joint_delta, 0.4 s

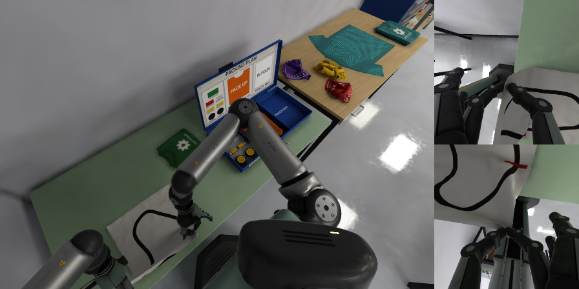R joints 104 12 -100 119 -63 25 -79, 295 47 217, -34 13 -93, 14 -97 -19, 0, tips 0 -9 145, 23 78 145, 0 3 148, -23 77 145. L joints 133 50 -142 131 -78 26 -24, 312 338 217, -37 15 -92, 93 3 -37, 0, tips 0 10 146, 23 -78 145, 0 -7 148, -23 -77 145. Torso joints 776. Base. Camera 163 70 1053, 38 -36 -85, -66 -75 3

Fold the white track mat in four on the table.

R511492481472491467471500t500517492i500500500m500474484r500500500 L485493509468514457490500t500481491i500500500m500529483r500500500 B500500500
